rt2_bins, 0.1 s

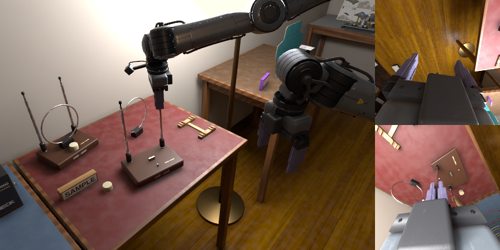R 608 -461 225, 0 -1 -100, 16 99 -1, 8. L 462 -37 280, 0 0 -100, 0 -100 0, 94. Base. Camera 861 321 698, -35 -75 -56, -91 42 0

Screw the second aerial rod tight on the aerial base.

0 128 128 128 128 128 118 192 128 128 128 128 128 128 0 128 128 128
